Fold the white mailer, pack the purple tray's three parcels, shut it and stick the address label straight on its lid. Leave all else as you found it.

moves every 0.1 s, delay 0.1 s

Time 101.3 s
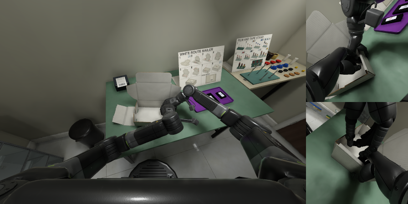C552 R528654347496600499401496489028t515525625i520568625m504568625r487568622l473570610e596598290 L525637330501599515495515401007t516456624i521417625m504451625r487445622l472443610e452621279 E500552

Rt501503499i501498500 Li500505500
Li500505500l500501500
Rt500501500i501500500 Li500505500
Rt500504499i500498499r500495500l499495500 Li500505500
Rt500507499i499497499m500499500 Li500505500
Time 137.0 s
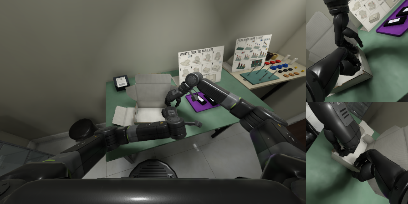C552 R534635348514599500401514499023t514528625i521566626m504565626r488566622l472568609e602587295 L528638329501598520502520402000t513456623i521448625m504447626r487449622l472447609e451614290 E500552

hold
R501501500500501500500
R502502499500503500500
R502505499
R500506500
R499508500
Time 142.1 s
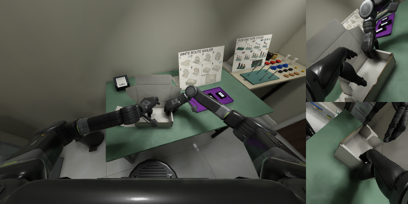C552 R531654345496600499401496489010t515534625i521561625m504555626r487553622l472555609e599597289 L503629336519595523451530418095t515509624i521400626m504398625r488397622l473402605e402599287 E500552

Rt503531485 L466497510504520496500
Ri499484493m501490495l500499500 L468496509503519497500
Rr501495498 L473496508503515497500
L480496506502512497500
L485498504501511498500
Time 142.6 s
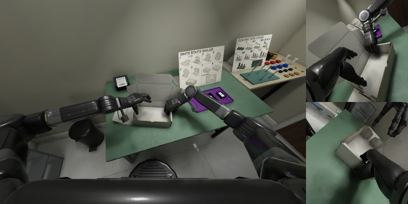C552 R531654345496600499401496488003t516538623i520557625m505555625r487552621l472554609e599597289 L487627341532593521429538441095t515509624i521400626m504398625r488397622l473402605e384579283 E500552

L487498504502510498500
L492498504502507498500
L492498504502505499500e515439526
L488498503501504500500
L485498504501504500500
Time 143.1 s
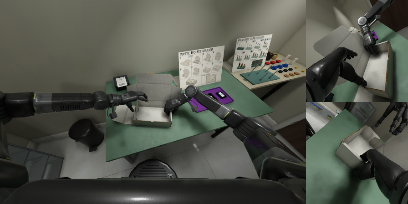C552 R531654345496600499401496488003t516538623i520557625m505555625r487552621l472554609e599597288 L480626344539590519422543456095t515509624i521400626m504398625r488397622l473402605e384554291 E500552

L487499502500505500500
L489499501500505500500
L491498501501505499500e506489504
L487499502502505498500e499497499
L471501504504507495500e490507492
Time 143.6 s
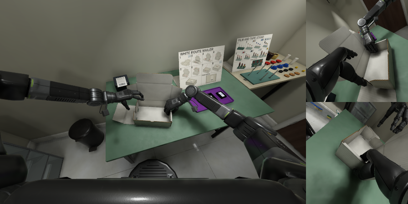C552 R531654345496600499401496489003t516538623i520557625m505555625r487552621l472554609e599597288 L474625346542589517419545463095t515509624i521400626m504398625r488397622l473402605e390539296 E500552

L453504506506506491500e481518484
Re500500500 L445508503507500488500e470532471
L445511499507493486500e467542462
L448512497507488486500e470544458
L452513498507488486500e479541463
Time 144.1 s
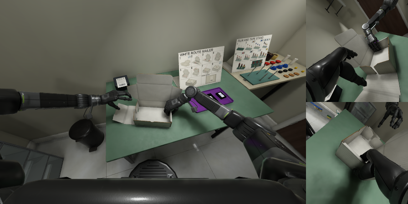C552 R531654345496600499401496489003t516538623i520557625m505555625r487552621l472554609e599597288 L453628348556579524426561470095t515509624i521400626m504398625r488397622l473402605e379551285 E500552

L462518499506490487500e491539476
L473526498506493488500
Rt501529486i500483493m500491496 L487531498506496490500
L496530498505498492500
L501519498
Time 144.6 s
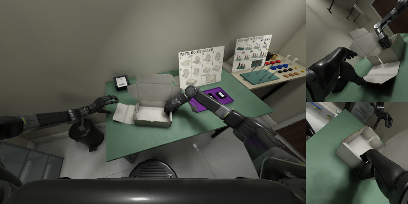C552 R531654345496600499401496489003t516538623i520558625m505555625r487552621l472554609e599597289 L436638348567562541446578468095t515509624i521400626m504398625r488397622l473402605e376570276 E500552

hold
hold
L502498499500500500500
hold
hold
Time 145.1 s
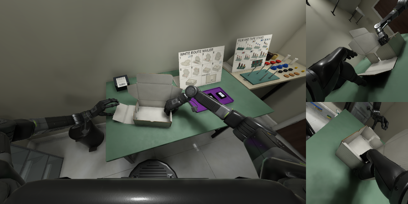C552 R531654345496600499401496489003t517538623i521558625m504555625r488552621l472554609e599597289 L436643348569559543450581469095t515509624i521400626m504398625r488397622l473402605e378575277 E500552

hold
R502499499 L502499499
L503499499
hold
hold
hold
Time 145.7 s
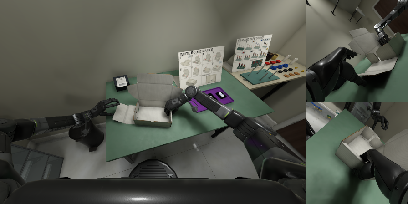C552 R532654345496600499401496489003t517538623i521558625m504555625r488552621l472554609e599597288 L437643348569559543450581469095t515509624i521400626m504398625r488397622l473402605e378575278 E500552

L519503512500504500500
L537507523500508500500
L541506519500507500500
L530503507
L521501498500502501500
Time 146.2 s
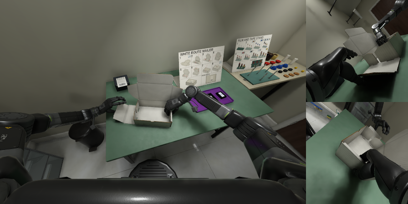C552 R532654345496600499401496489003t517538623i521558625m505555625r488552621l472554609e599597288 L448645354572558537448581473095t515509624i521400626m504398625r488397622l473402605e386579285 E500552

L518500496501503500500
Rt500529486 L515500498501505500500
L513500498500507500500
L509497499500506500500e508497510
L507493499
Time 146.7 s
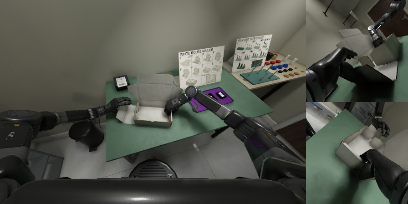C552 R532654345496600499401496489003t517538623i521557625m505555625r488552621l472554609e600597288 L456646353574559532446581477096t514510624i521400626m504398625r488397622l473402605e389580289 E500552

L506489499500502499500t503496501
L506486498500503499500t503495502
L506484498500504499500t504493502
L508482499500505499500t505492502
L511482498500506499500t505491503
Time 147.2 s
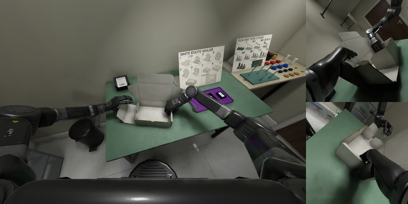C552 R532654345496600499401496489003t517538624i521557625m505554625r488551621l472554609e600597288 L458641353576559528444581480096t512513622i521400626m504398625r488397622l473402605e389576290 E500552

L513482498500507499500t505491503
L514484498500508499500t505491503
L515485498500510499500t505490503
L517487498500511499500t505491502
L519488497500512499500
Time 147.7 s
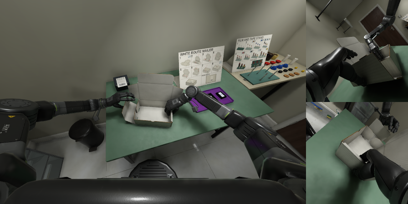C552 R532654345497600499401497489003t517537624i521557625m505554625r488551621l472554609e600597288 L463633352578560518442580488095t515509624i521400626m504398625r488397622l473402605e390571294 E500552

L521489497499514498500t503495501
L521490497499515499500t501499500
L520492497500514499500t501501499
L519493497500512499500t500503499
L517495497500508499500t499502499e518499513
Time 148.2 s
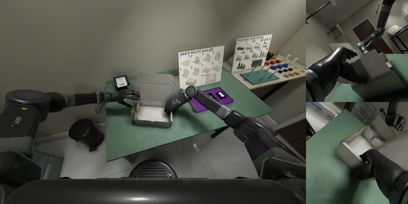C552 R532654345496600499401496489003t517538624i521557625m505554625r488551621l472554609e599597288 L472628351580559499441580501089t518503625i521400626m504398625r488397622l473402605e398570301 E500552

Rt499529485i499483492m500492496 L512496498t498502499e509498506
L497496499500497500500t498500500e494497497
L483495500500492499500t498499500e482495488
L475497501500487499500
L476499501500484500500
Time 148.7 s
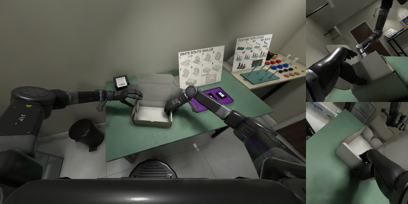C552 R531654345496600499401496489003t517537623i523557625m504554625r488551621l472554609e599597288 L474626350581559497441581502092t517506624i521399626m504398625r488397622l473401605e399568302 E500552

L477501501500482500500t499499500
L478502501500483500500t499499500
L479503501500483501500t499499500
L480503501500483502500t499503500
L480503501500483502500t500504500
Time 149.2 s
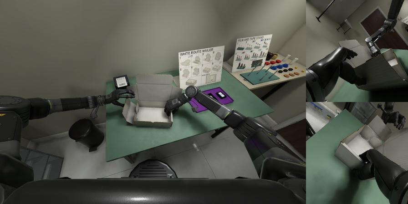C552 R532654345496600499401496489003t517537623i523557625m504554625r488552621l472554609e599597288 L462627352578559520443580485091t515504624i521399626m504398625r488397622l473401605e386567291 E500552

L481503501499485502500
L488501500500490502500
L496501499500496501500
hold
hold
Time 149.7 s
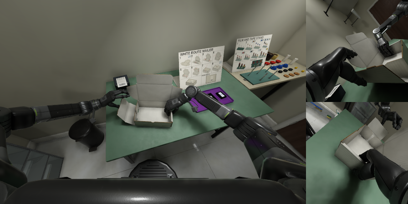C552 R532654345496600499401496489003t517537623i523557625m504554625r488552621l472554609e600597288 L455629354570562535445579473095t515508624i521399626m504398625r488397622l473401605e380567283 E500552

hold
L483499496500499500500t500493500i500502499m500506500r500504500l500506503e496496496
L466501494500498500500t500487500i500508499m500512500r500510500l500511504e492495490
L459503493500497500500t500487500m500513500r500511500e491496488
L466503493500498500500t500494500i500505498m500511500r500511500
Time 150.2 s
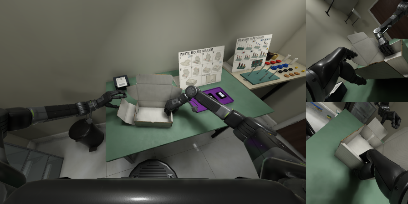C552 R531654345496600499401496489003t516537623i523557624m504554625r488552621l472554609e599597288 L448629353570562536445579472083t515502624i521403627m504403625r488402622l473407608e378566281 E500552

Rt499529486i496482492r501495498 L476502496500498500500t500495500i500507499m500505500r500504500
L486503497i500506500m500503500r500504500l499497499
L493513498t500496500i500502500m500501500r500503500
L497524498t500491500i500503501m500503500
L501529499t499500500i500501500m500501500l499496499
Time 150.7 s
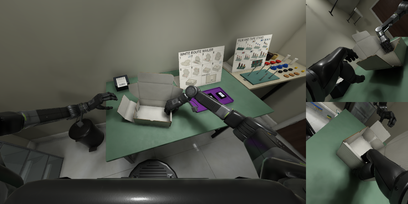C552 R532654345496600499401496489003t515538623i517557624m504554625r488551621l472554609e599597288 L436633351569562538446579470064t515492624i521413625m504414625r488413622l474416610e376567278 E500552

L503527499t500502500
L503518499l499496499
Ll499497499
Ll499497499
hold
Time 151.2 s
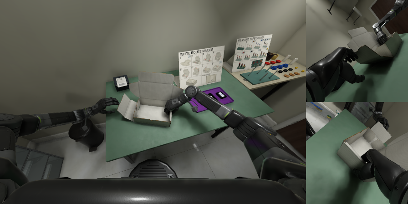C552 R532654345496600499401496489003t515538623i516557624m504554625r488550621l472554609e599597288 L437644351569561538446579470062t515492624i521414625m504415625r488414622l473412610e381575281 E500552

hold
hold
Rt500528486i503481491r500498499 L510497517500505500500
L519495531500509500500
L527493526501508500500
L526492508e508495511
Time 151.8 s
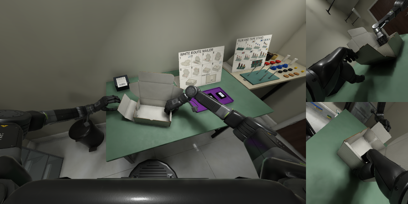C552 R532654345496600499401496489003t515538623i516557624m504554625r488550621l472554609e600597289 L441643357572561533445579474062t515492624i521414625m504415625r488414622l472412610e386577287 E500552

L527488496
L528486493500501500500
L524488495500505501500
L520492497500510501500
L517494498499512501500
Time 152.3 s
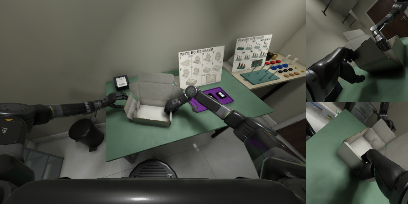C552 R532654345496600499401496489003t515538623i516557624m504554625r488550621l472554609e600597288 L453638358573562530443579477062t515492624i521415625m504415625r488414622l472412610e388573291 E500552

Rt499528487i503480491 L517495498499512501500
L517495498500512502500
Ri501481491r500498499 L517496497500512503500i501500501
Rt497529486i496485493 L516497498500512504500l500499500
L517498498499512505500e516500512
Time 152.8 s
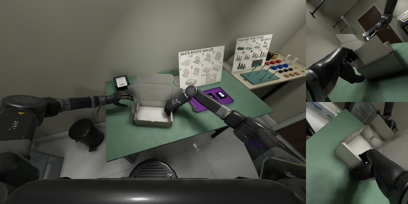C552 R532654345496600499401496489003t517537624i524556624m504553624r487551621l472554609e600597288 L462636356576564514437577489062t515492624i521415625m504415625r488414622l473412610e395572297 E500552

Ri499483493 L521500497499514507500e521499516
L524502497500516509500l499498499e525499517
L525503496500516511500l500499499e526498518
L522505496501513512500i500500499l500501500
Ri496484493 L520506496501509511500
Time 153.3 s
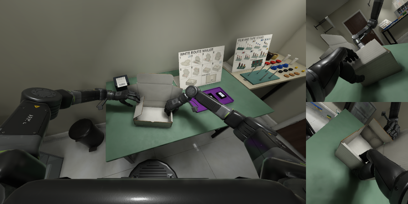C552 R532654345496600499401496489004t516537624i524557625m504554625r487551621l472554609e599597288 L470637355570572497428570504062t515492624i521415626m504415625r488414622l472411609e405571305 E500552

L516507497501504508500m500499501
L510505497
Ri498483492 L504502498500500502500m500499501
hold
hold
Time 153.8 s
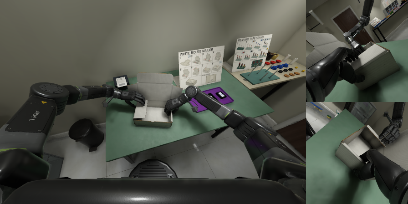C552 R532654345496600499401496489003t516537623i521557625m504554625r487551621l472554609e599597288 L478640354559580491420559512063t515492624i521415625m504414625r488414622l473412609e410569308 E500552

hold
Ri501482491 L502501490501496506500t500494500i500507500m500506500r500505500l500505500
L503503482501493512500t500489500i500512500m500511500r500511500l500511500e474480489
Rt498529486i499483492 L503503484502494516500t500499500m500512499r500512500l500511500e480478493
Ri495486494m501494497 L502503492502497517500t501494500i499501500m500500499r500503500l500502500e495481501
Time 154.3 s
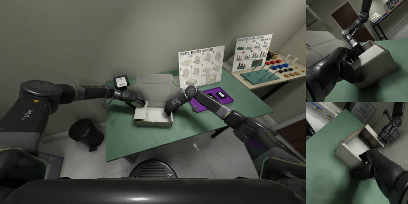C552 R532654345496600499401496489003t517536624i525556624m504554625r487551621l472554609e599597288 L478641350552585494415553509056t515490624i522420625m504417626r488419622l473418610e404565306 E500552

L502505498501499518500t500493499i499497500m500495499e505482506
Ri497485493r501496498 L502507500501500519500t501489499i500501500m500498500r500500499l500500499e510483508
L502509500501500519500t500492500m500502500r500503500l500503500e514483509
L502511499502501518500t500495500i500505500m500504500r500504500l500504500e517485510
Ri500483492 L501514499502500516500t500495500i500505500m500504500r500504500l500503500e517490509
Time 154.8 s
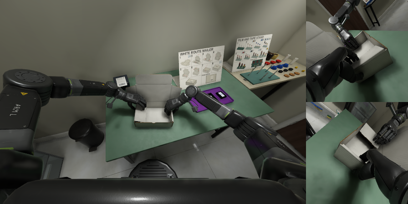C552 R532654345496600499401496489004t515537623i520556624m505555625r487553621l472554609e599597288 L477644349524597498403524507046t515483624i521424625m504420625r488424622l473423609e406555308 E500552

L501516499501500514500t500495500i500504500m500504500r500503500l500503500e516498508
L501516499501500509500t500495500i500504500r500503500l500503500e511506505
Rt499530486i496485493 L500516499500500505500t499493499i500504500m500503500r500503500l500503500e506512502
L500509499t500492499i500505500m500503500r500503500l500503500
Lt500490498i500505499m500504499r500503500l500503500
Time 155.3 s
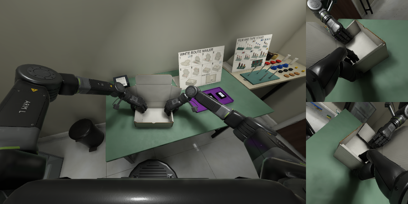C552 R531654345496600499401496489004t515536624i523556624m505554625r487552621l472554609e599597288 L477653349504600500400504508038t515480624i521429625m504425625r488430622l473427609e412555311 E500552

Ri500484492 L501500499t501489498i500505499m500504499r500503500l499503500
Lt501488498
Lt500492499i500503499m500501500
Lt500495500i500501500l500501500
L498500499t501487497i500505499m500501500
L493501500t501483496i500507499m500502500
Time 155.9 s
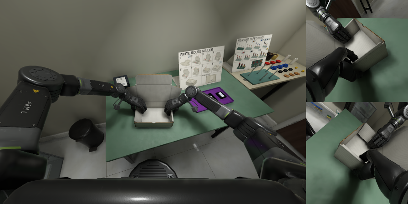C552 R532654345496600499401496489004t515537624i522556624m505554625r487553621l472554609e599597288 L477653349503600500400503508033t515478624i521431625m504429624r488433622l473431609e412556311 E500552

L491501500t501481496i499510498m500504500r500501500l500501500e493505496
Rt501530486i498484493r501495498 Li499512497r500503500l500502500e495504497
L497500499500500500500t501486496i499515496m500505499r500505499l500503500
Lt502485496i500516496m500506498r500506498l500504500
Lt502484495i500516495m500506498r500506498
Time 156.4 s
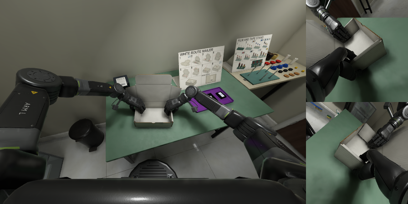C552 R531654345496600499401496489004t515537623i521556624m505555625r487553622l472554609e599597288 L475654349503600500400503508024t514471623i521431625m504432625r488434622l473433609e410557310 E500552

Lt502483495i500516495m500506498l499502500
Lt503481494i499516495m500505499
Lt503480494
Lt503479493i499516495l499501500
Lt503478493i499517495m500505499r500503499l500502500
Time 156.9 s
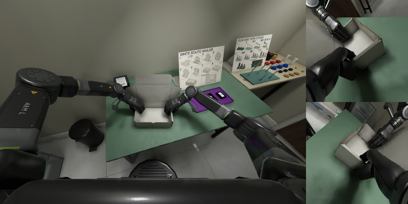C552 R531654345496600499401496488004t515537623i520557624m505555625r487553622l472554609e599597288 L474654349503600500400503508019t514469623i521435625m504435624r487437621l473435609e410557310 E500552

Lt503477492i499518494m500506498l500503500
Rt502529487i500483492m500492496r501494497 Lt504476492i499518494m500507498r501503499
Lt504474490i500520493m501507497r501504499l499502500
hold
Rt501528487i497484493m500493497r501495498 Lt505473489i499520492m501507497l498502500
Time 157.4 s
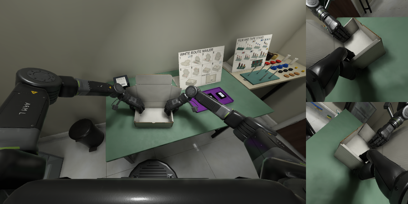C552 R532654345496600499401496489004t516537624i523556624m505555625r487552621l472554609e599597288 L474654349503600500400503508015t514467623i521437625m504437624r488439621l473438609e410557310 E500552

Rt500514495i498493497m500497499r501498499 L501500499
Rt499500500i500501500m500501500r500501500 L501501499t505472489i498520492
R500492499t500499500m500501500r500501500l500501500 L501502499
R499481499t500499500i501502500m500502500r500502500l500502500 L501504500
R499470500t500500499i500502500m500503500r500503500l500503500
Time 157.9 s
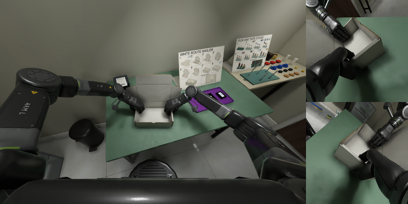C552 R532653345496600499401496489008t515534624i523557624m505555625r487553621l472554609e599597288 L474654349503600501400503508013t514466623i520438625m505439624r488440621l473439609e410557310 E500552

R499465499t501499499i500504500m500504500r500504500l500504500
R500464500t501499499i499504501m500506500r500509500l499509500e508485506 L500503498
R500467499i499503501l500507500 Lt505477490m500506498r500503500
R501477499i498502501l500506500
R500488500
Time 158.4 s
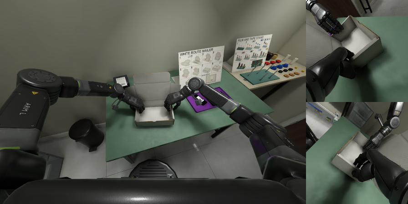C552 R531638345496600499401496489017t516530624i523562625m504562625r487562621l472563609e603591290 L475655350504600501400503508008t514462622i520439625m505439623r488441620l473440609e410558310 E500552

Rt499500500 Lt506479491i500520492r500504499l499501500
Rt499500501l500501500
hold
hold
hold
R499499499
